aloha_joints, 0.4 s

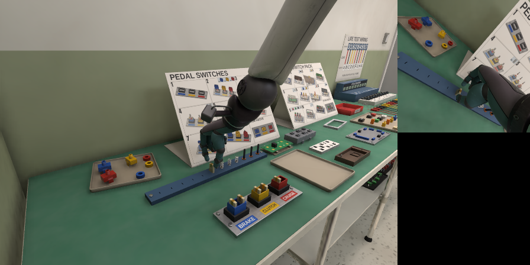R joints 49 53 18 107 5 -15 -26, 512 -259 50, 3 0 -100, 93 -37 3, 13, tips 16 27 125, 15 67 125, 7 43 74, -10 41 66, -21 39 59. Torso joints 764. Base. Camera 265 191 330, 50 -78 -36, -84 -54 0
[0.861, 0.927, 0.315, 1.859, 0.080, -0.262, -0.449, 0.13, 0.016, 0.027, 0.125, 0.015, 0.067, 0.125, 0.007, 0.043, 0.074, -0.010, 0.041, 0.066, -0.021, 0.039, 0.059, 0.764, 0.000, 0.000, 0.000]

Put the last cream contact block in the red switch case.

[0.867, 0.958, 0.321, 1.850, 0.081, -0.283, -0.464, 0.13, 0.015, 0.027, 0.125, 0.016, 0.067, 0.125, 0.007, 0.043, 0.073, -0.010, 0.041, 0.066, -0.021, 0.039, 0.059, 0.763, 0.000, 0.000, 0.000]
